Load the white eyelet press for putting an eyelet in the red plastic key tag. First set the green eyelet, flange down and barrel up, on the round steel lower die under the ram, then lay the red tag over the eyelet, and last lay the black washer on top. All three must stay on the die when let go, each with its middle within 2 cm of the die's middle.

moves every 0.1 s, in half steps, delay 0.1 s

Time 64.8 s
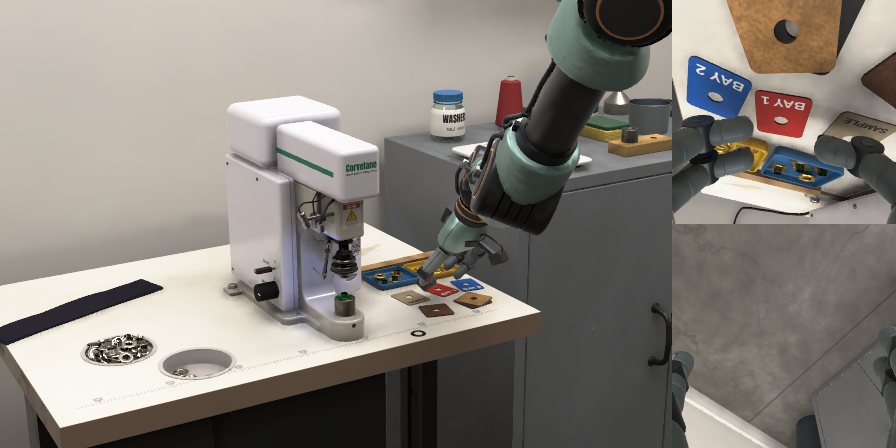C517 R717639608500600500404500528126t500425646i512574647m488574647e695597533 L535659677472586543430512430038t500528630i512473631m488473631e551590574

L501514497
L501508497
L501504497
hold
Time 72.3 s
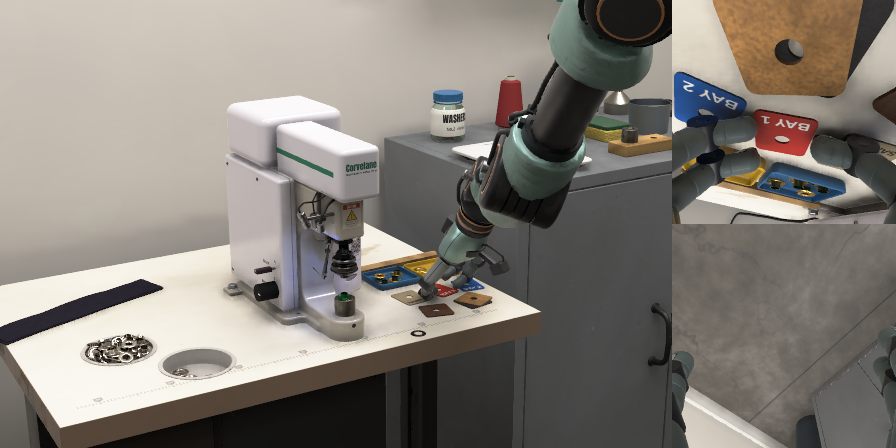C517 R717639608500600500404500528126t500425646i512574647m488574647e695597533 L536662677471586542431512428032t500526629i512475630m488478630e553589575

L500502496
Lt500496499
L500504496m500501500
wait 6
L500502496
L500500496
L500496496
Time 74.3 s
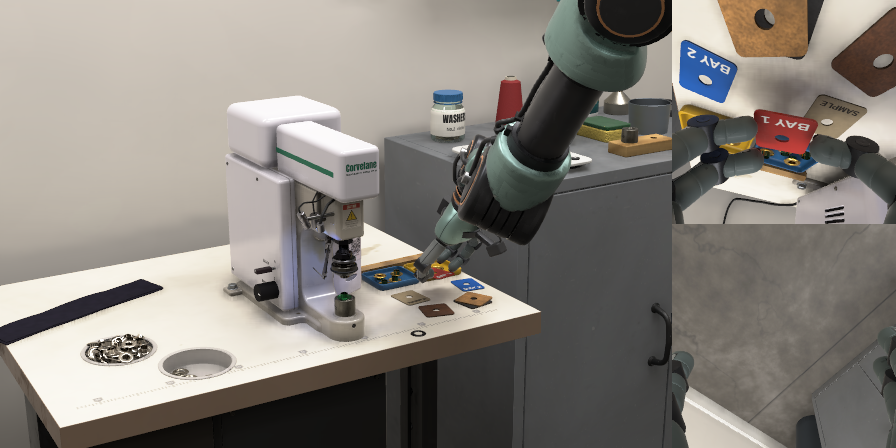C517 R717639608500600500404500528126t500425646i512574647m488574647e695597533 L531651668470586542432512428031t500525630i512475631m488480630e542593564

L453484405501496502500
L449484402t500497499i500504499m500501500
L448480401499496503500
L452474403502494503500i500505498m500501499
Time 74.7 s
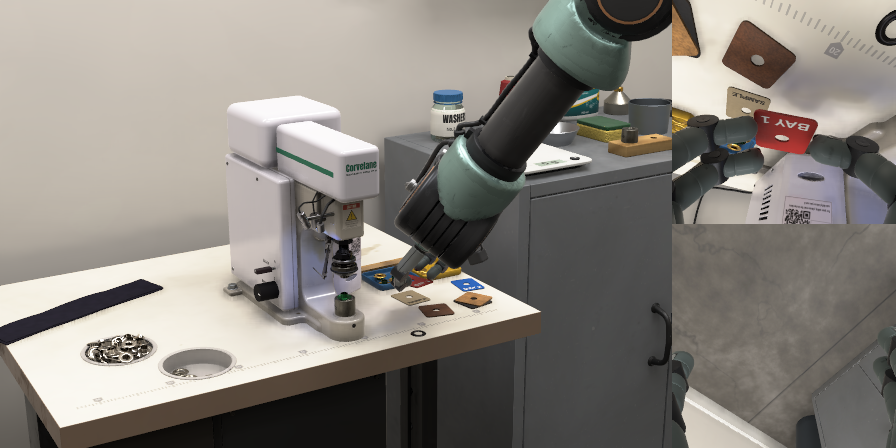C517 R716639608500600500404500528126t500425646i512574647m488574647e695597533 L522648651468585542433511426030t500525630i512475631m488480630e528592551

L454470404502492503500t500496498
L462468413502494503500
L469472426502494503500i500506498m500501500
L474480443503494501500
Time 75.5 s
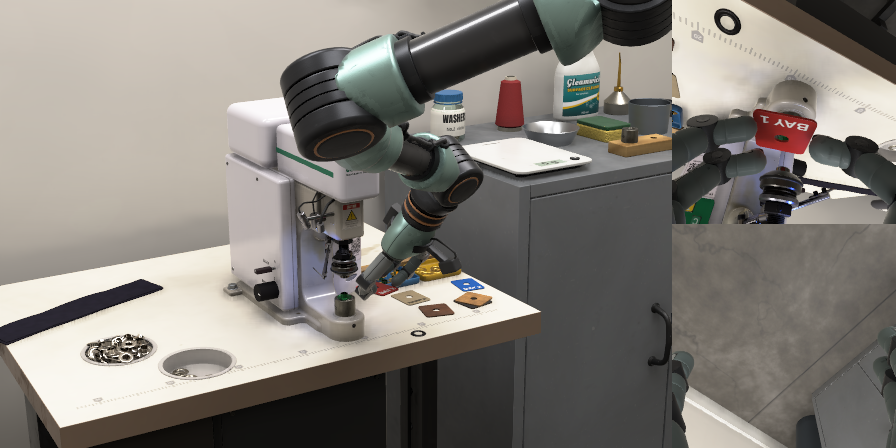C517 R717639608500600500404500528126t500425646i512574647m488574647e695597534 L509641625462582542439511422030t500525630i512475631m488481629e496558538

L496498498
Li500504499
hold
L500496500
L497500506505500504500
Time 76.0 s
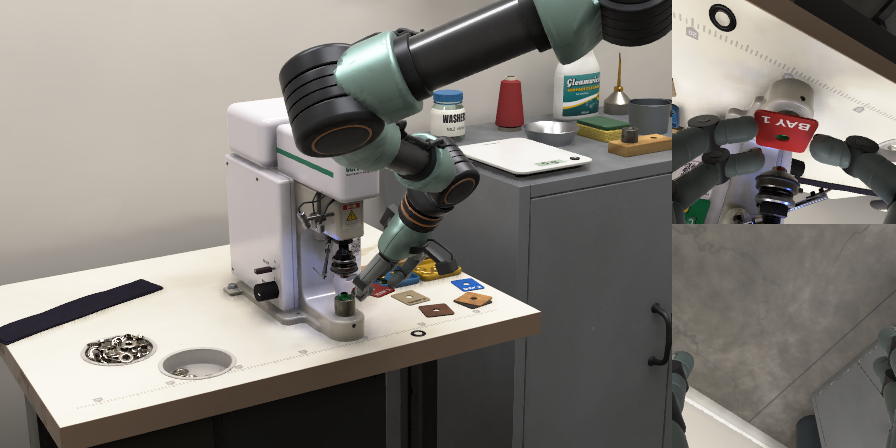C517 R716639608500600500404500528126t500425646i512574647m488574647e695597533 L508641625462583542439511422030t500525630i512476631m488480630e496557538

L495504512509500511500
L495508515515500519500
L492508518520500523500
L488508516522500527500m500499500
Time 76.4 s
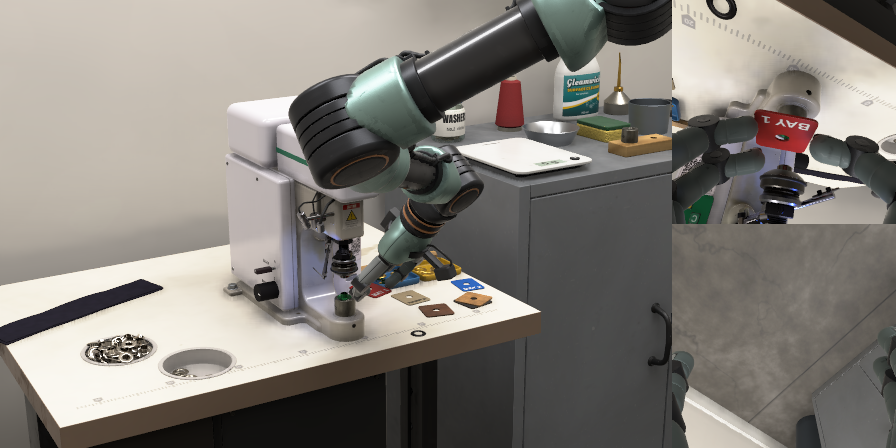C517 R716639608500600500404500528126t500425646i512574647m488574647e695597533 L507643628455575548438511423030t500525630i512476631m488480630e503571532

L485508513522500527500
L482506508514500517500
L480502505507500508500
L480500502502500503500m500501500
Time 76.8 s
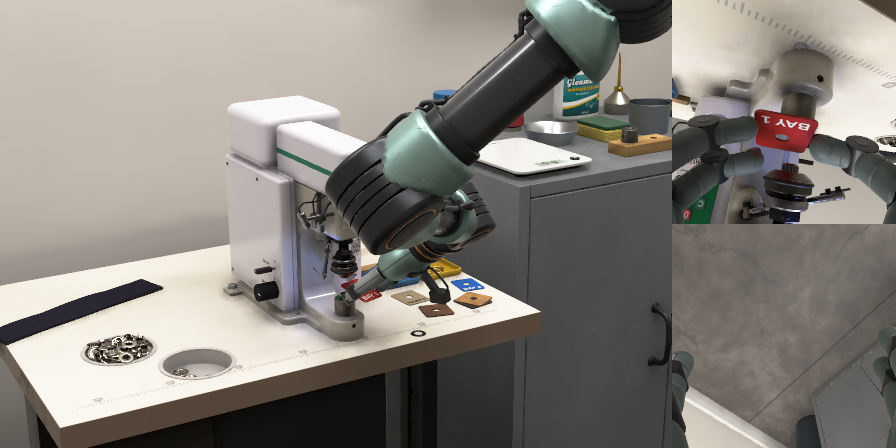C517 R717639608500600500404500528126t500425646i512574647m488574647e695597533 L503644631445562556436511424031t500525630i512476631m488480630e509580529

L481500499
L487498498
L494496497
L497498495
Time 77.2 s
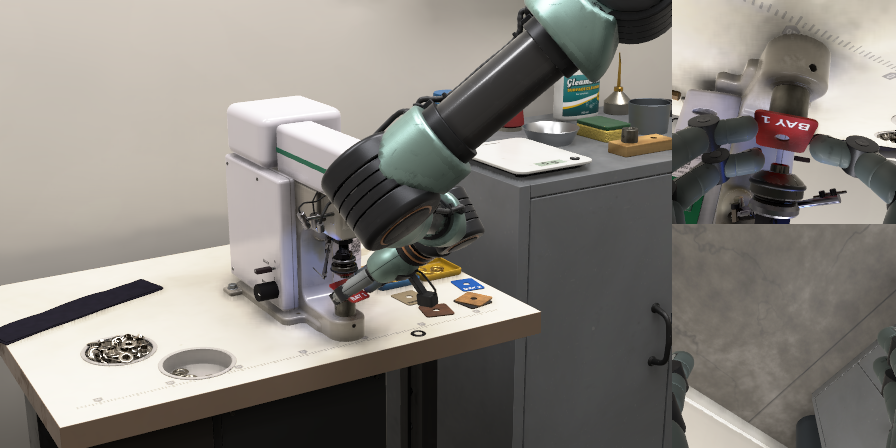C517 R716639608500600500404500528126t500425646i512574647m488574647e695597533 L499645632444561556436511424030t500525630i512476631m488480630e508579529

hold
L501500497
L502498499
hold
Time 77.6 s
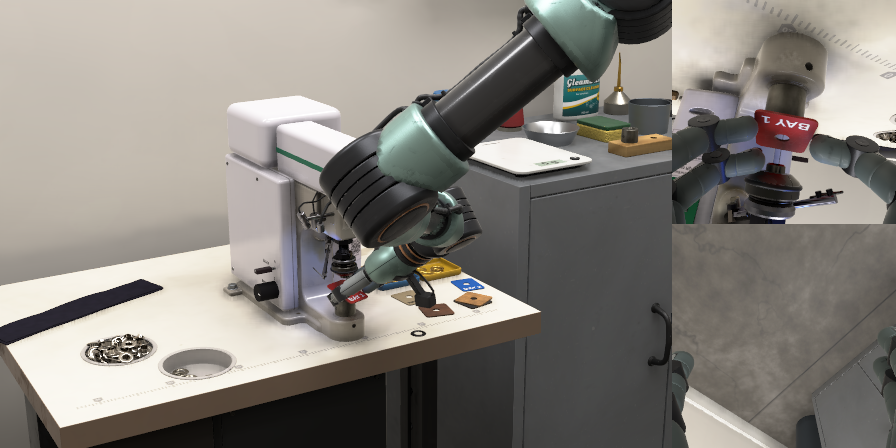C517 R716639608500600500404500528126t500425646i512574647m488574647e695597533 L499645631444561556436511424030t500525630i512476631m488481630e508579529

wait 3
L501500497m500499500
L501502497502502499500
hold
L501500497
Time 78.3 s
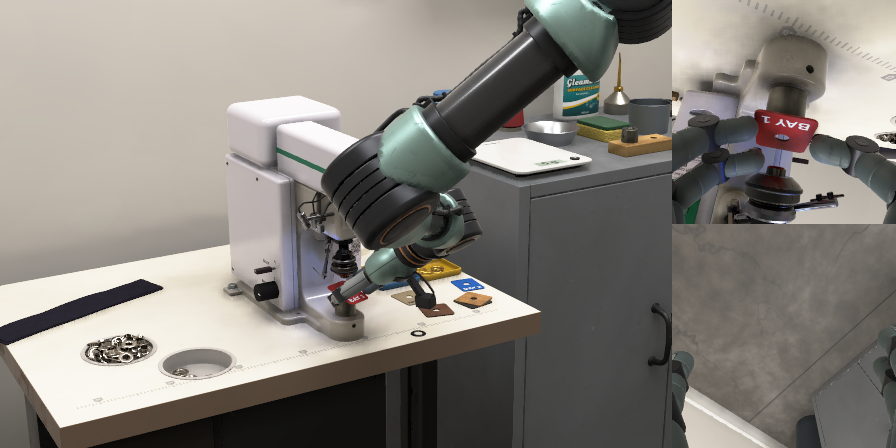C517 R716639608500600500404500528126t500425646i512574647m488574647e695597533 L499645632445561557436512424030t500525630i512476631m488480630e508578529

L499500498
Lt500497498
L498496501
L498496501
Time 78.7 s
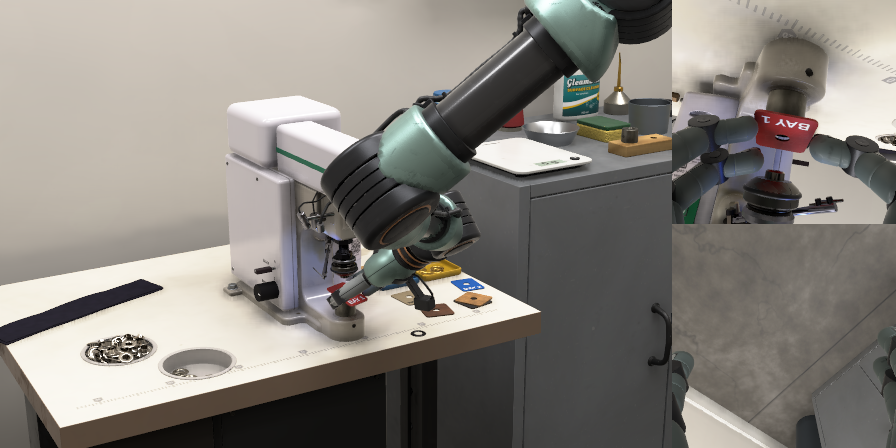C517 R716639608500600500404500528126t500425646i512574647m488574647e695597533 L499646632445561557436512424031t500525630i512476631m488480630e508579529

L497496499493500492500
L497496499486500483500
L498494501483500478500
L498494501483500478500
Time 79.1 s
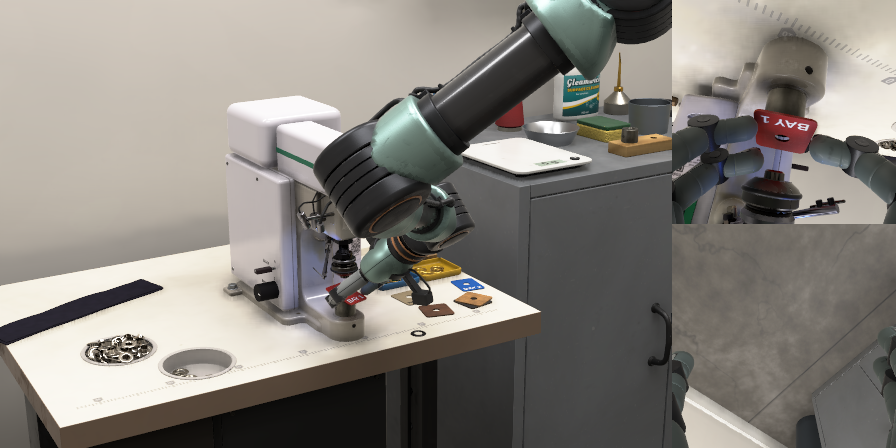C517 R716639608500600500404500528126t500425646i512574647m488574647e695597533 L498646632449567554436512424030t500525630i512476631m488480630e505575531

L498494501482500476500
L497494499483500478500
L499494498490500487500
hold
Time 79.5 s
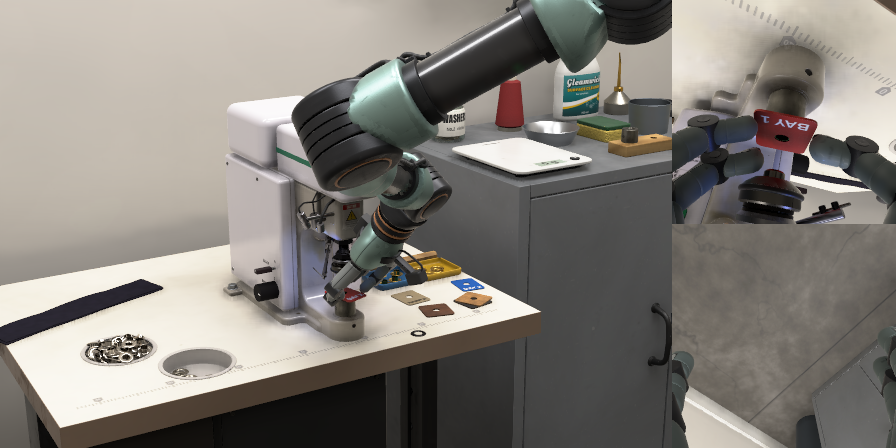C517 R716639608500600500404500528126t500425646i512574647m488574647e695597533 L498645632462581543438512422030t500525630i512476631m488480630e499563538

L502498496499500498500
hold
hold
L501498497502500499500
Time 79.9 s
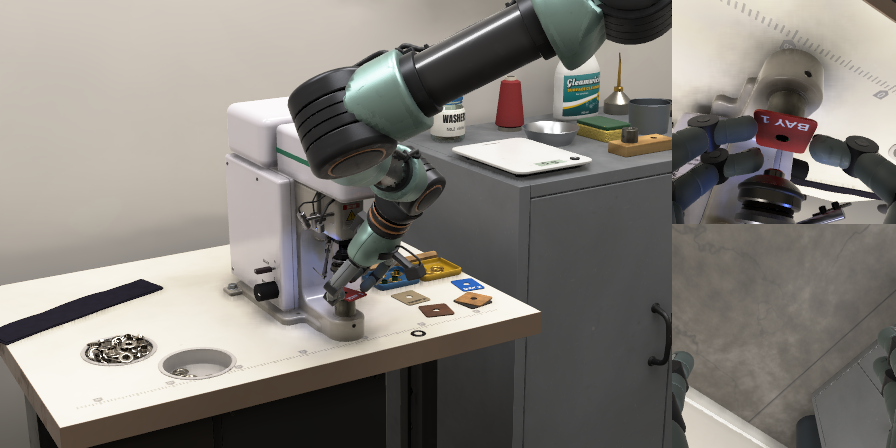C517 R716639608500600500404500528126t500425646i512574647m488574647e695597533 L498645632463582543438513422030t500525630i512476631m488480630e499563538

L501500497502498496500
L501500497
L501500497
L501500497
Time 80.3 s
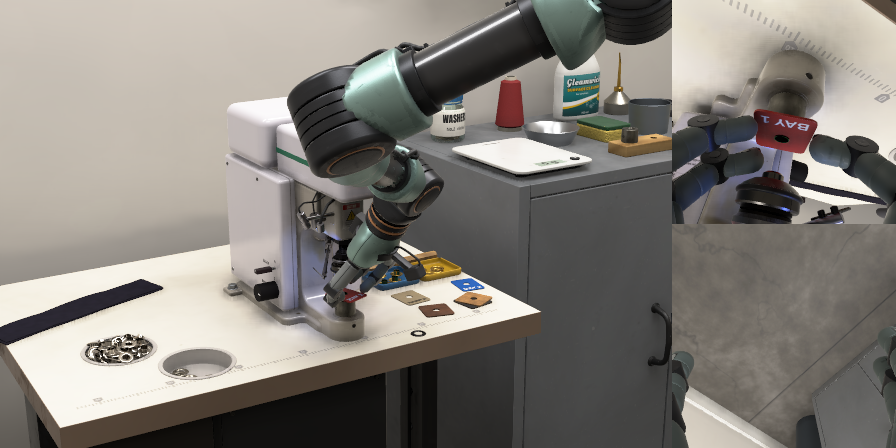C517 R716639608500600500404500528126t500425646i512574647m488574647e695597533 L498646632464583543439514422030t500525630i512476631m488480630e498563538

L501500497
hold
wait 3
Lt500498500i500503499
Lt500499500i500501500
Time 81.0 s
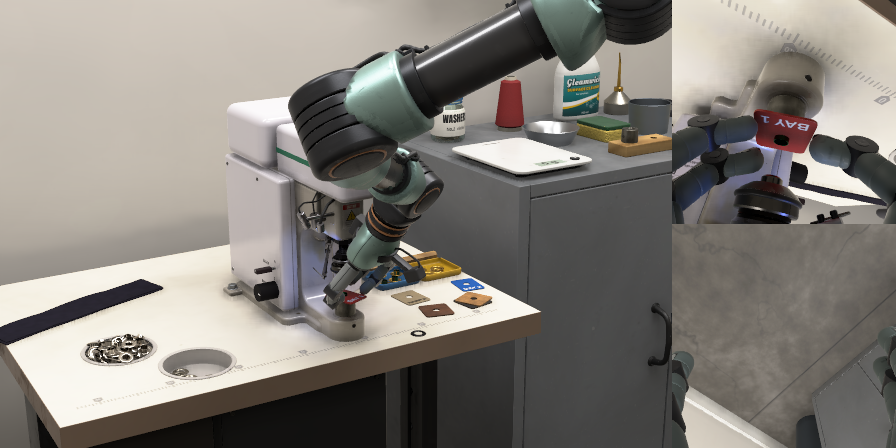C517 R716639608500600500404500528126t500425646i512574647m488574647e695597533 L498647632464583543439514422030t500525630i512476631m488480630e499563538

Lt500501500i500499500m500499500
Lt500503500i500497500m500497500
Lt500504500m500494500
hold
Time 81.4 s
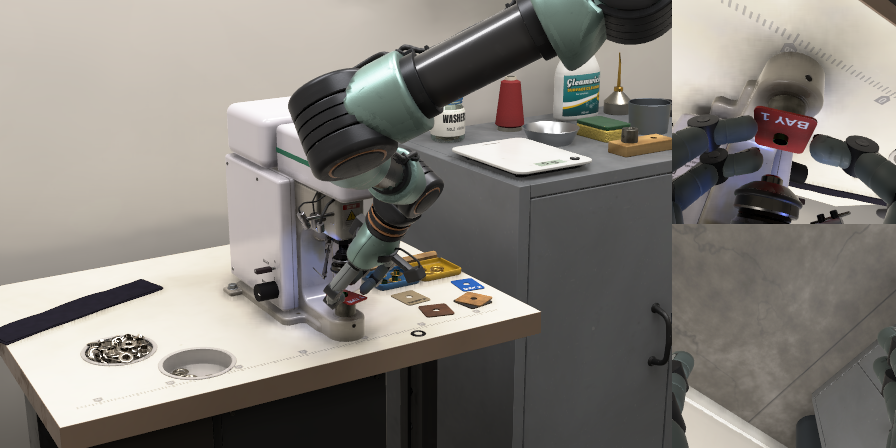C517 R716639608500600500404500528126t500425646i512574647m488574647e695597533 L498647632464583543439514422034t500527630i512474631m488478630e499563538

Lm500496500
Li500500499
hold
hold
Lt500499500
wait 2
L502496496
L506494494
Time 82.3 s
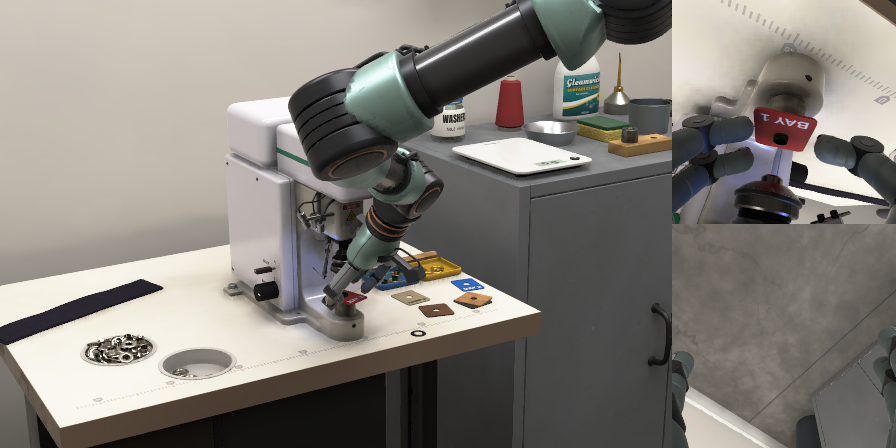C517 R716639608500600500404500528126t500425646i512574647m488574647e695597533 L498646632464583543439514422038t500528630i512473630m488473630e499563538

L510494490
L513494486
L521494481
L528492477
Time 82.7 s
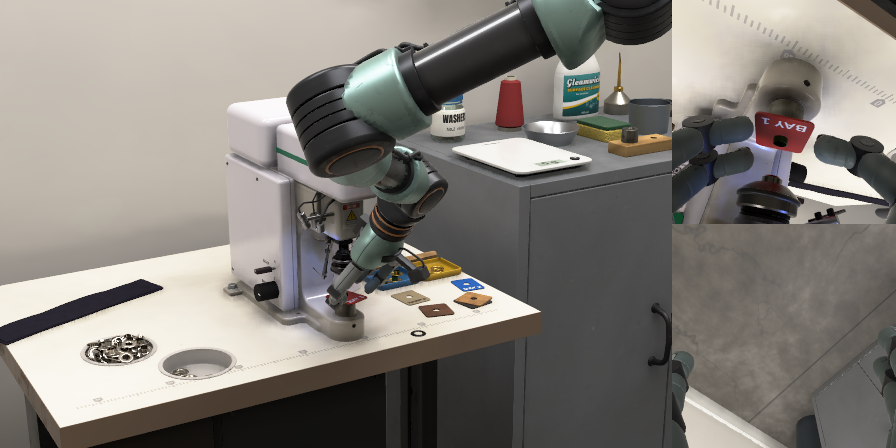C517 R716639608500600500404500528126t500425646i512574647m488574647e695597533 L500646631464583543439514422038t500528630i512473630m488473630e498562538

L538488469
L539484468500502500500
L532488475496506500500
L516494488491512500500
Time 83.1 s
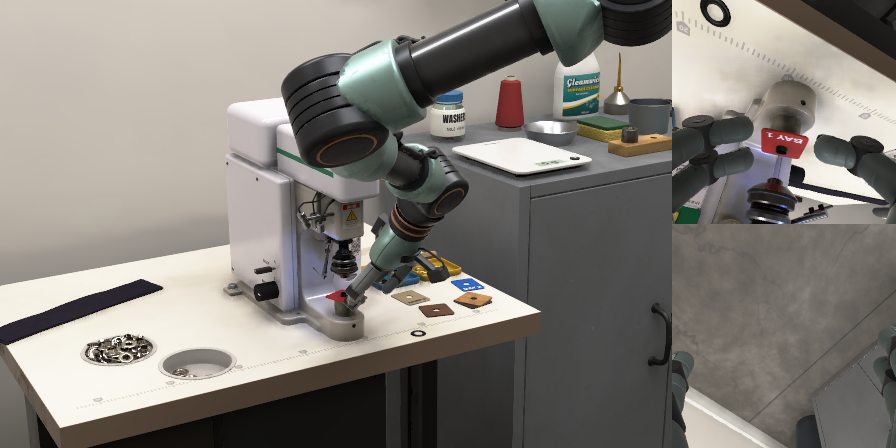C517 R716639608500600500404500528126t500425646i512574647m488574647e695597533 L508644625464583544438514423038t500528630i512473630m488473630e496558537

L510500501487518498500
L510502506485522497500
L513506511483526498500
L515508514480528498500
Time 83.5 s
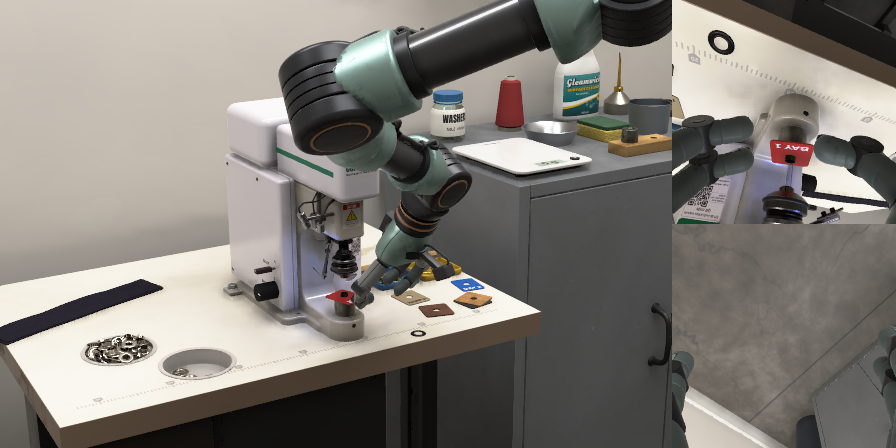C517 R716639608500600500404500528126t500425646i512574647m488574647e695597533 L510645625471587540428507431038t500528630i512473630m488473630e496558539

L516510516480530498500
L518510515480530498500
L521514516478530499500
L522512518480530498500
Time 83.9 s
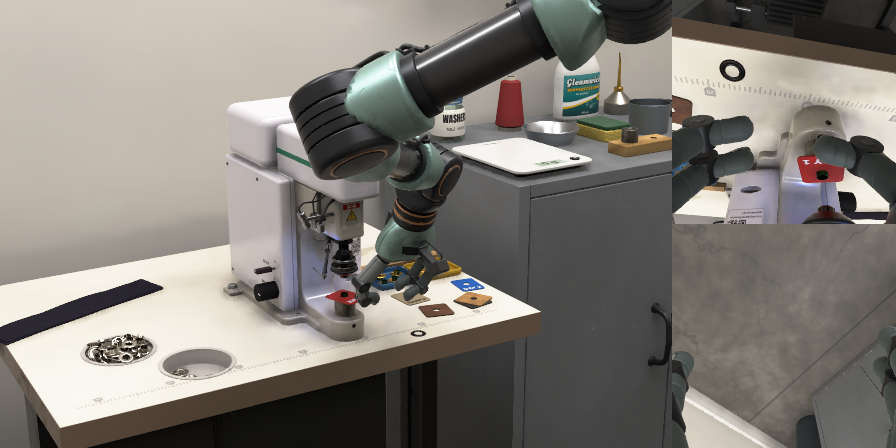C517 R716639608500600500404500528126t500425646i512574647m488574647e695597533 L513647628479592533417501445038t500528630i512473630m488473630e500565539

L524514518480530498500
L525512516480530498500
L530512515479530496500
L527510515481530495500
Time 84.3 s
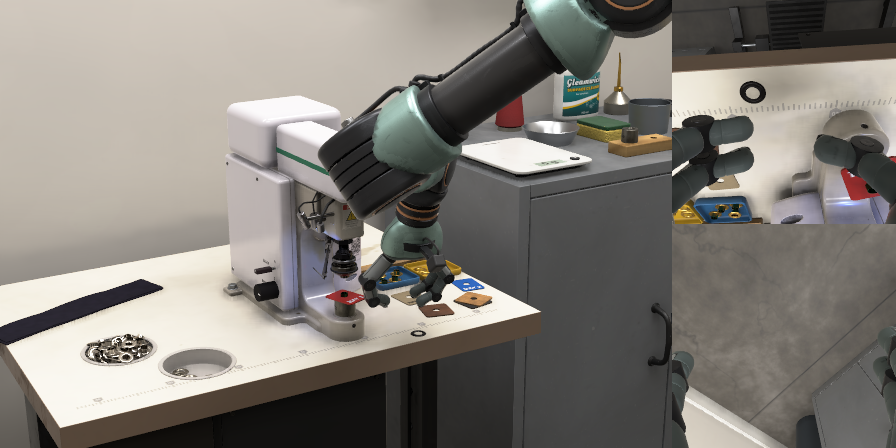C517 R716639608500600500404500528126t500425646i512574647m488574647e695597533 L519651633488597521406496466038t500528630i512473630m488473630e510578545

L527508510481530495500
L522504506483530494500
L514500501484526493500
L505498497487522494500
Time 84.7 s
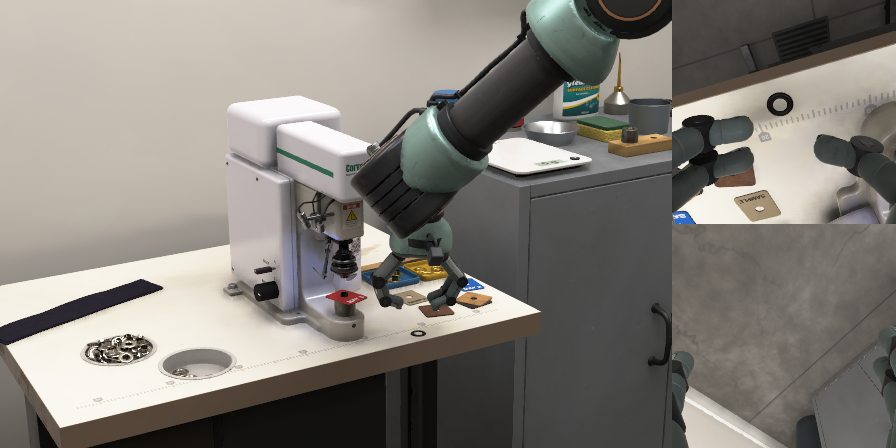C517 R717639608500600500404500528126t500425646i512574647m488574647e695597533 L524653635495599510401497486038t500528630i512473630m488473630e516583550

L500498496491518496500
L498502497494514497500
L499502498495510499500
L499502498
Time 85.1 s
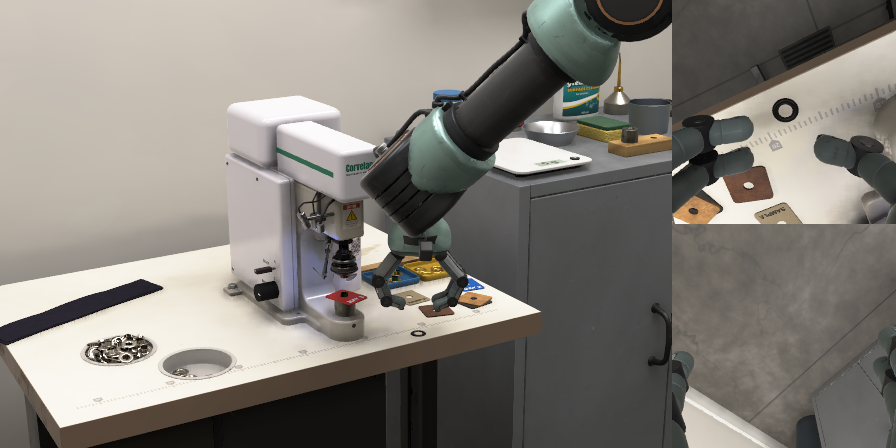C517 R716639608500600500404500528126t500425646i512574647m488574647e695597533 L524654634500600502400500500038t500528630i512473630m488473630e519584555

L500500500498502501500
hold
hold
hold
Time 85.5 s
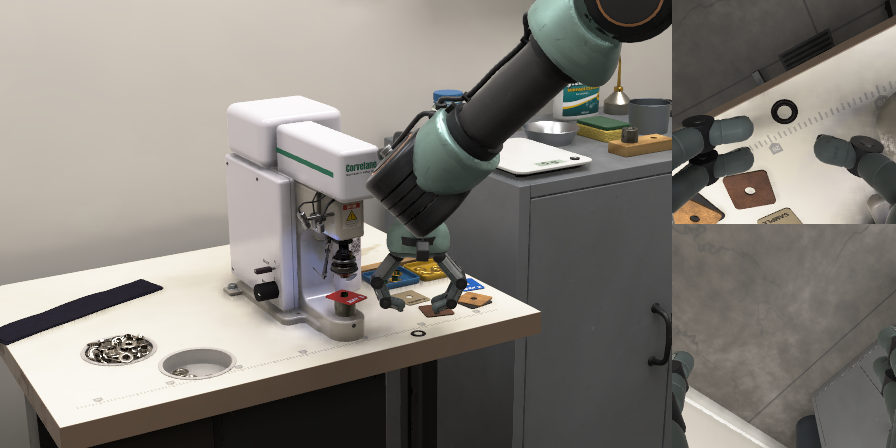C517 R716639608500600500404500528126t500425646i512574647m488574647e695597533 L524654635500600501400500502038t500528630i512473630m488473630e520584555

L501506497t500495499i500505500m500505500
L501514497
L501522497t500496500i500505500m500505500
L501526497t500498500i500505500m500505500
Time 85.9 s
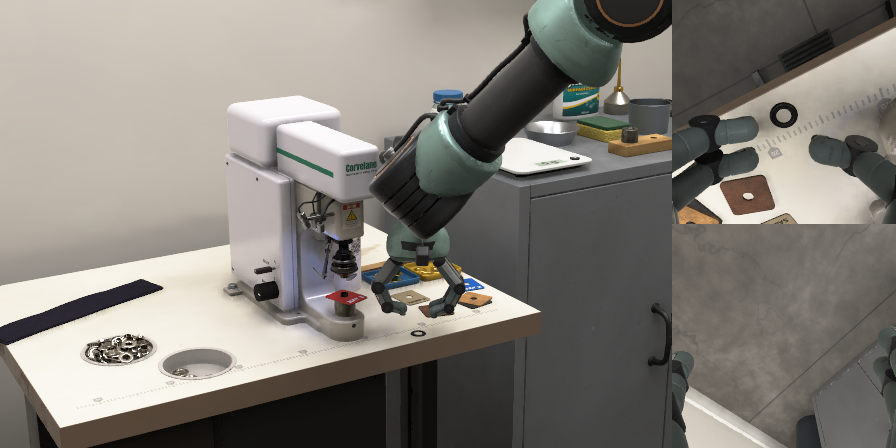C517 R716639608500600500404500528126t500425646i512574647m488574647e695597533 L524657635500600501400500502029t500524629i512478630m488477630e521585555

L501524497t500498500
L502520499t500498500
L502514499t500501500
L501508497t500499499i500502499m500502499
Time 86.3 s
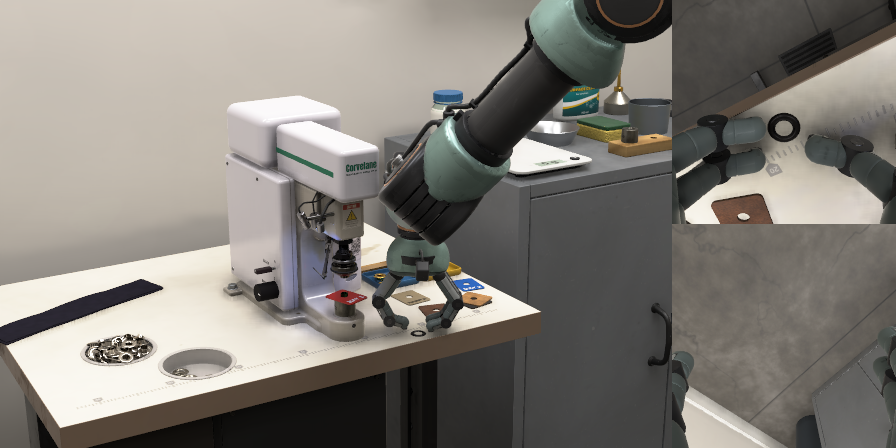C517 R716639608500600500404500528126t500425646i512574647m488574647e695597533 L524662635500600501400500502024t500522630i512481630m488481630e524587556

L501504497t500500499i500501500m500501500
L501502497t500497499i500502499m500502499
Lt500498501i500499501m500499501
Lt500499501
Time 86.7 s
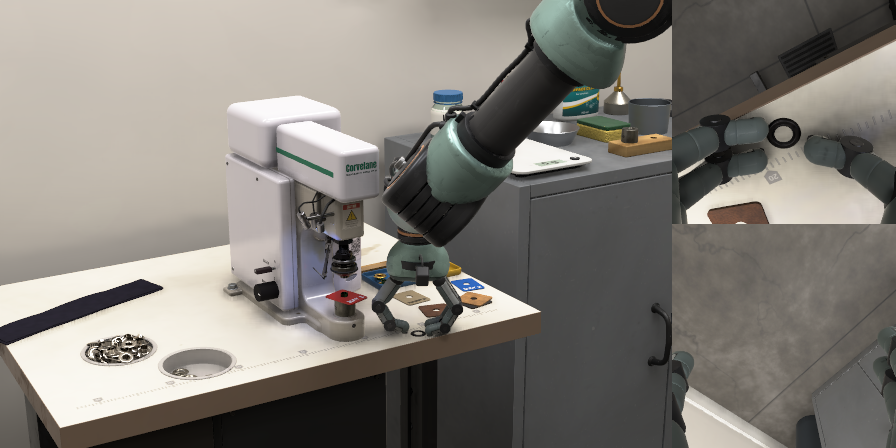C517 R716639608500600500404500528126t500425646i512574647m488574647e695597533 L524663635500600501400500502021t500520629i512482630m488482630e524587556

L502498499
Lm500499500
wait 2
L501500497t500495500i500505500m500505500
hold
Lm500505500
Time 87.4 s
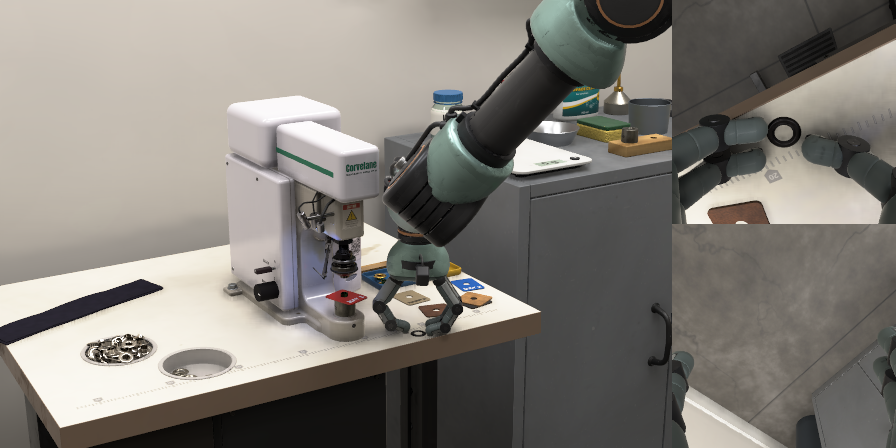C517 R717639608500600500404500528126t500425646i512574647m488574647e695597533 L524663635500600501400500502018t500518629i512484630m488483630e525587556

Lt500500499i500501500m500499500
Lt500498498i500502498m500500499
Li500503498
Lt500497499i500503499m500502499
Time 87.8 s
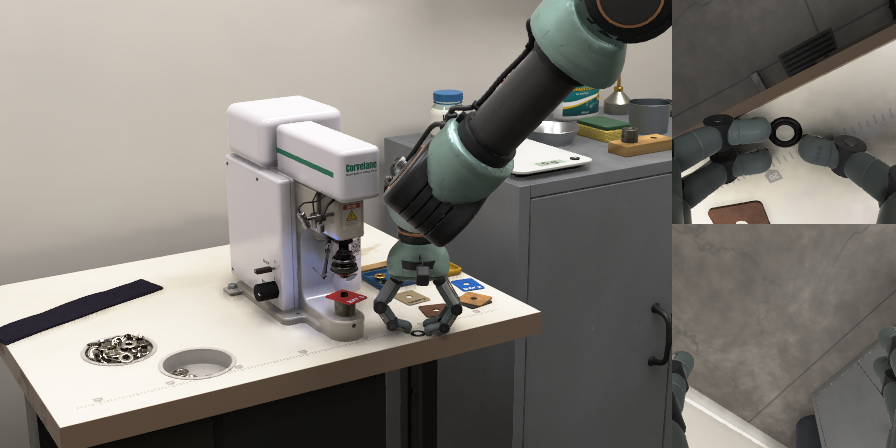C517 R717639608500600500404500528126t500425646i512574647m488574647e695597533 L524663635500600501400500502016t500518629i512484630m488485630e525587556

hold
L501500497
Li500504499
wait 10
L501500497
L501498497
L501494497
L501490497
L501482497t500497499m500501500
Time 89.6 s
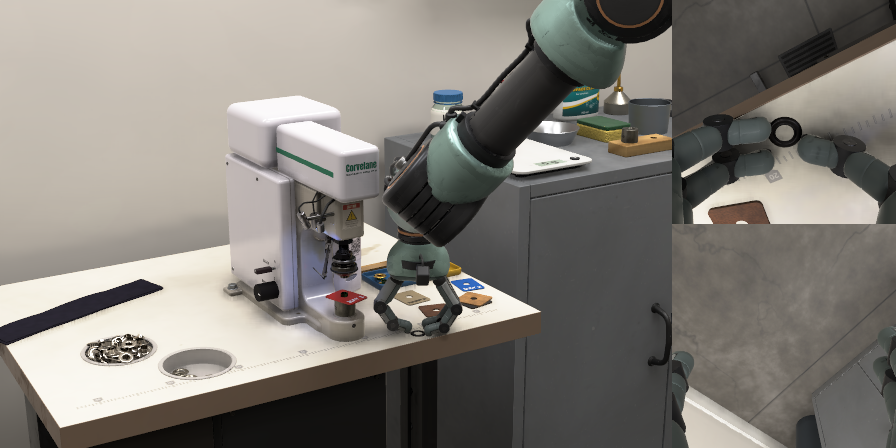C517 R716639608500600500404500528126t500425646i512574647m488574647e695597533 L524663635500600501400500502013t500516629i512485630m488487629e524587556

L501476497i500502500
L499472498505494501500m500501500
L501476497506490503500t500501501i500499501m500499501
Lt500499500i500501500m500501500
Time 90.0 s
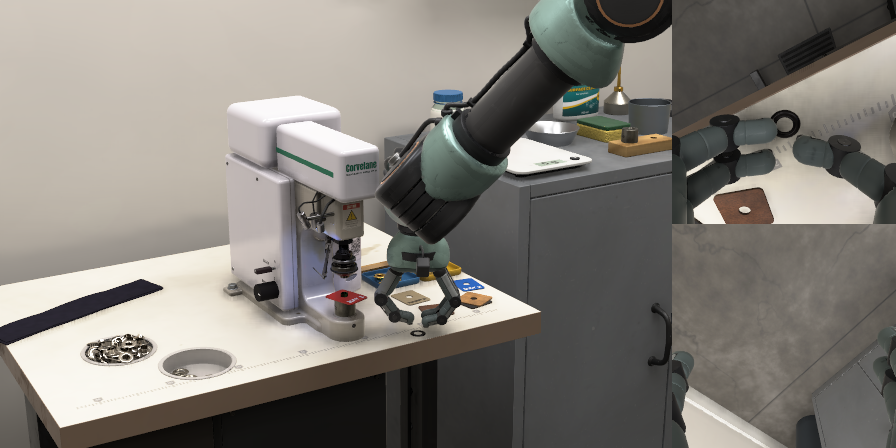C517 R716639608500600500404500528126t500425646i512574647m488574647e695597533 L524658635499600503400499499010t500514628i512488630m488487629e521585554

L501494497t500501501i500499501m500499501
Lt500498500i500501500m500501500
L502500499
L500508500497504499500t500501500i500499500m500499500
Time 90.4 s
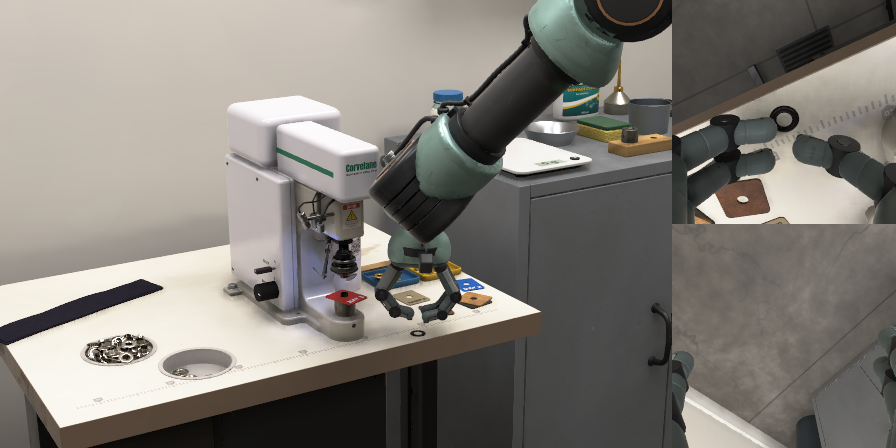C517 R716639608500600500404500528126t500425646i512574647m488574647e695597533 L524658635499600504400499498009t500513629i512488630m488488630e521585554

L500514500496508498500t500505500i500495500m500495500
L499516498496506498500t500507501i500493501m500494501
L501516497m500495501
L502512499i500497500
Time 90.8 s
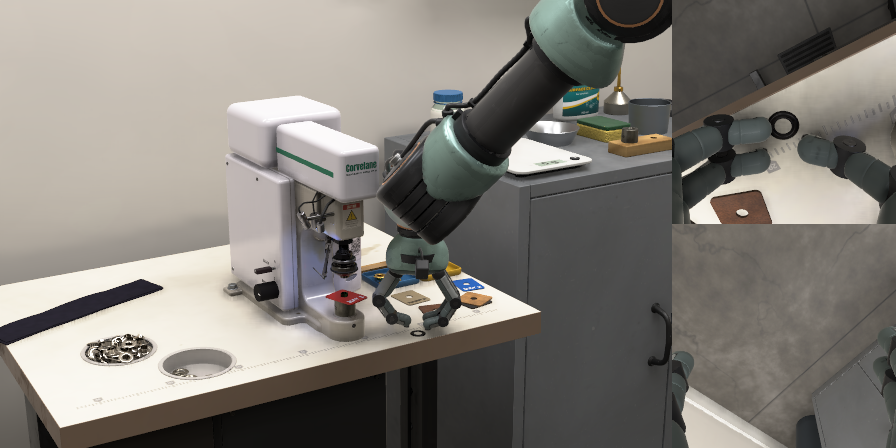C517 R716639608500600500404500528126t500425646i512574647m488574647e695597533 L524662635500600501400500502020t500519629i512482631m488483631e524587556

L502506499
L501504497m500499500
hold
L501500497
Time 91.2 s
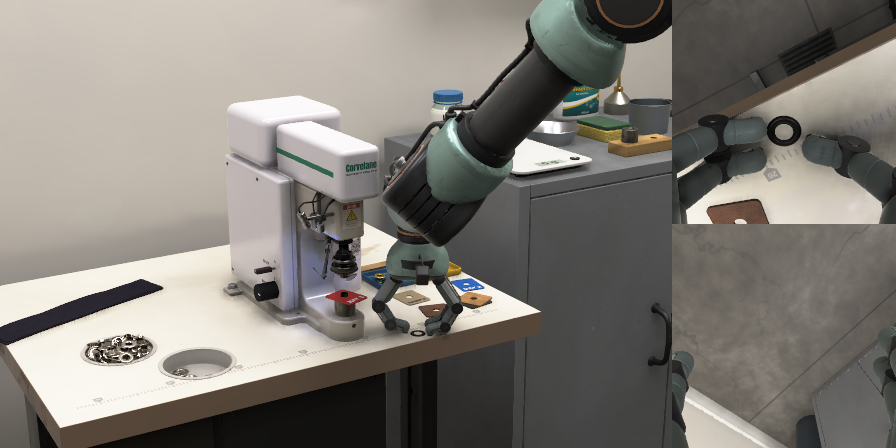C517 R716639608500600500404500528126t500425646i512574647m488574647e695597533 L524663635500600501400500502022t500520629i512481630m488481631e524587556

L501500497
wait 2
Lt500495500i500505500m500505500
hold
Lt500495500m500505500
L501500497t500501500i500500501m500499500
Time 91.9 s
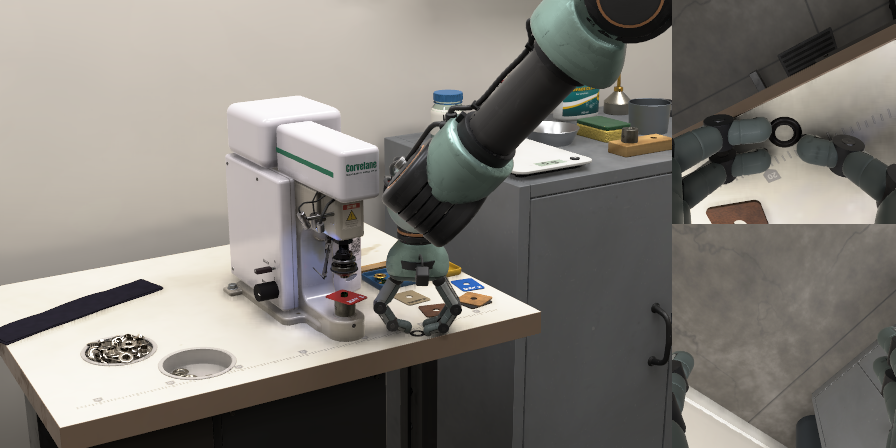C517 R717639608500600500404500528126t500425646i512574647m488574647e695597533 L524663635500600501400500502015t500517630i512484630m488485631e524587556

Lt500500499i500502499m500500499
Lt500498498i500503499m500502499
hold
Lt500496498i500503499
Li500504499
Lt500496499m500501500
L501502497
hold
L501500497
hold
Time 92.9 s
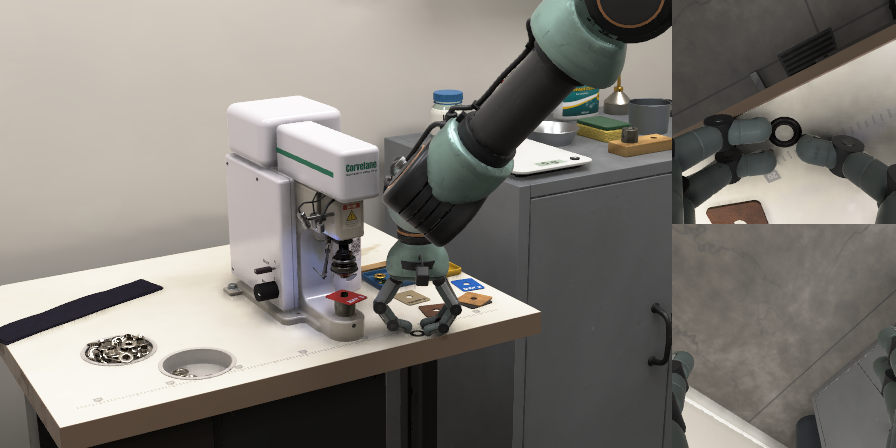C517 R717639608500600500404500528126t500425646i512574647m488574647e695597533 L524663635500600501400500502013t500516629i512484630m488488630e525587556

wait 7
L501498497
L501496497
L501494497
L501490497
L502486499i500506498m500501500
L502482499
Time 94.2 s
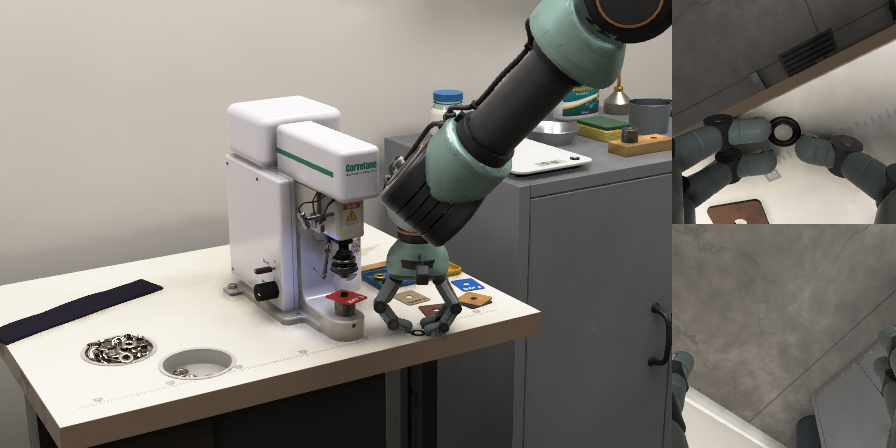C517 R716639608500600500404500528126t500425646i512574647m488574647e695597533 L524663635500600501400500501013t500516629i512484631m488488630e524587556

L499478498
L499474498504494502500
L502472499509488504500
L502476496513484506500
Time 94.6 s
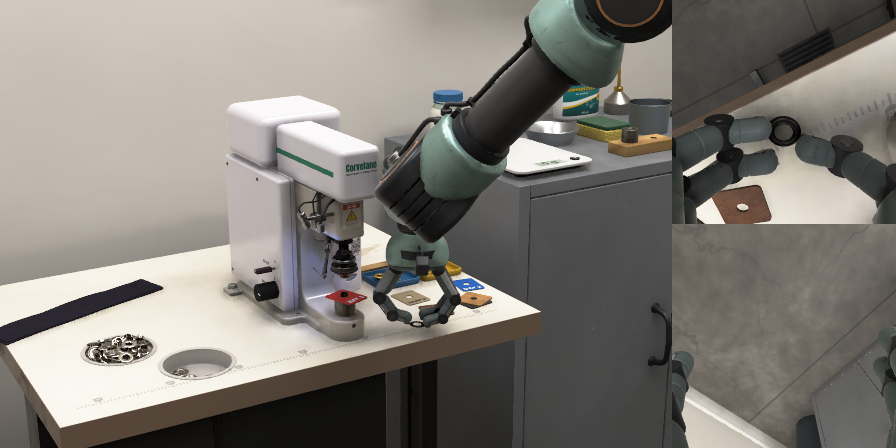C517 R716639608500600500404500528126t500425646i512574647m488574647e695597533 L524659635499600502400499500013t500516630i512484632m488489629e522586555

L501480495514480508500
L497486495517476509500
L493488495518472511500
L491490492520470511500
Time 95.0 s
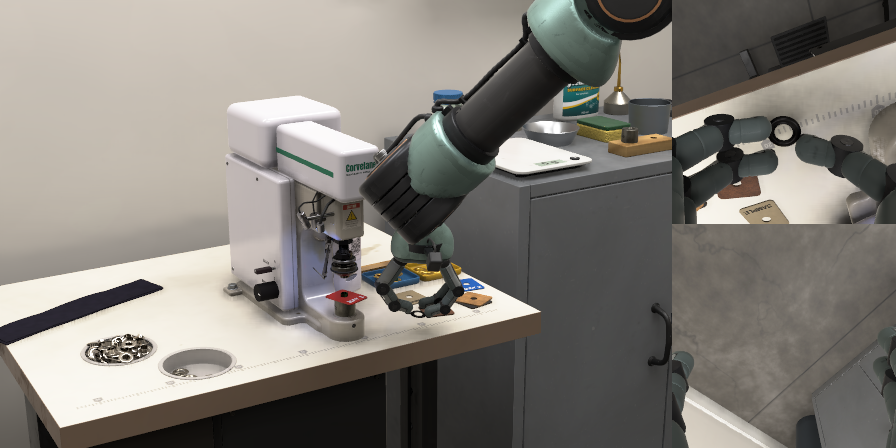C517 R716639608500600500404500528126t500425646i512574647m488574647e695597533 L523655635493599512401494486013t500516630i512484632m488489629e517584550

L487488489520472511500i500507497m500501500
L483484487520472511500
L480480486520472511500
L478476482520472511500
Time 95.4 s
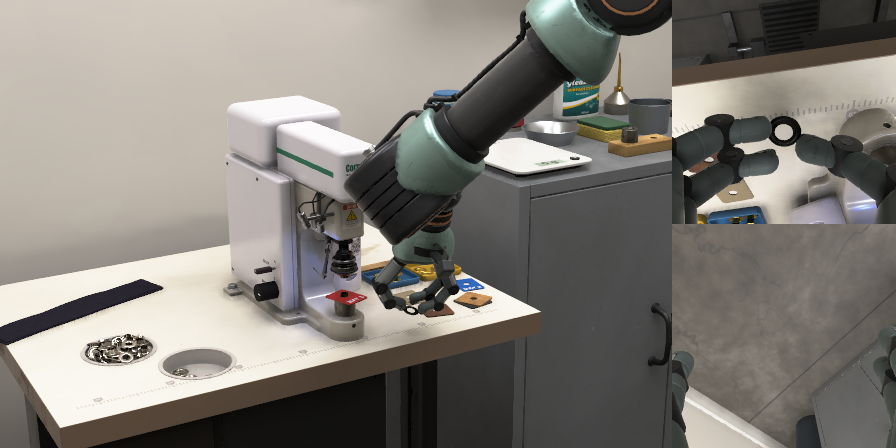C517 R716639608500600500404500528126t500425646i512574647m488574647e695597533 L520653633481595523407490464012t500516630i512484632m488490629e513582544

L476472482520472511500
L476472479520474511500
L476468479523472512500
L476466479522472510500
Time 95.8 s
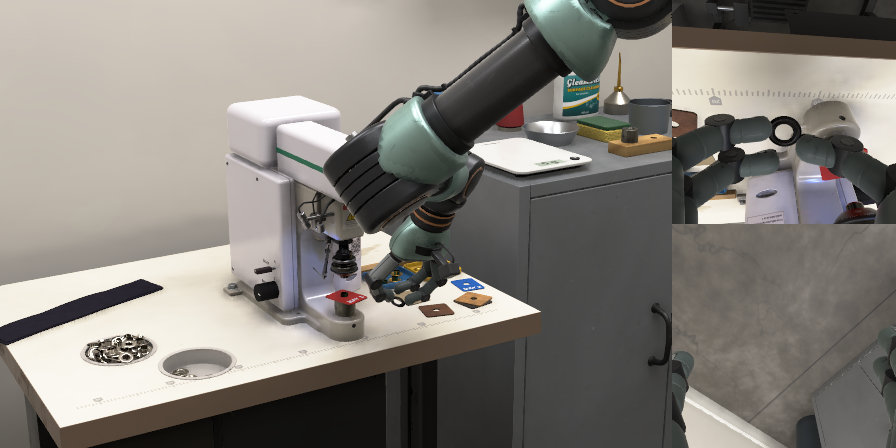C517 R716639608500600500404500528126t500425646i512574647m488574647e695597533 L514647630466588532419490443012t500516630i512484632m488490629e506576538

L475468480522474510500
L479472484519476510500
L484478488517480509500
L487484494513484506500
